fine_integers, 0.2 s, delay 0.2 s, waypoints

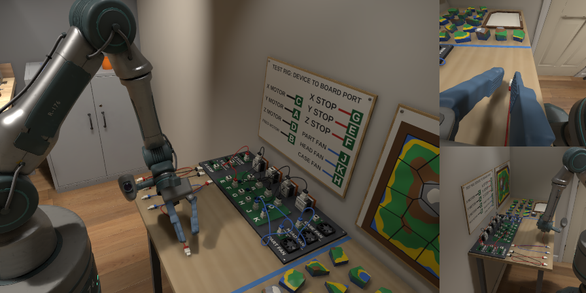R 408 51 46, 34 -77 -54, -94 -26 -22, 18. Base. Camera 431 -500 628, 9 87 -49, 100 -8 5
40845,5062,4606,18506,-15932,12022,1828,0,0,0

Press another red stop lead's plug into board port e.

41313,7285,5669,16445,-22844,10651,2902,-3,2,6
